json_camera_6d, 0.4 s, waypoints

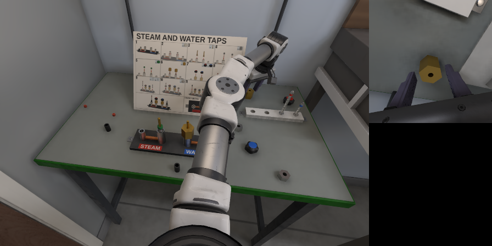R 292 -147 805, -7 55 83, -92 28 -27, 52. Base. Head 8 46. Camera 515, 0 -70 -72
{"arm": {"position": [0.292, -0.147, 0.805], "rotation": [0.379, 0.787, -0.487, -0.922, 0.279, -0.267], "gripper": 0.052}, "base": [0.000, 0.000, 0.000], "head": [0.148, 0.801]}

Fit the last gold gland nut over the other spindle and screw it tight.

{"arm": {"position": [0.290, -0.138, 0.816], "rotation": [0.379, 0.787, -0.487, -0.922, 0.279, -0.267], "gripper": 0.028}, "base": [0.000, 0.000, 0.000], "head": [0.148, 0.801]}
